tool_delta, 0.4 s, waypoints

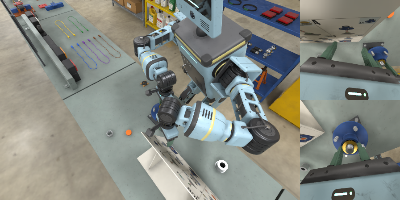R 76 743 519, 0 100 -1, -40 1 92, 44. L 69 684 314, 1 100 -1, -38 1 92, 76. Base. Camera 882, 0 80 60, 100 0 0

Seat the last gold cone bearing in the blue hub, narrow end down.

R501501501500500500512 L500500500
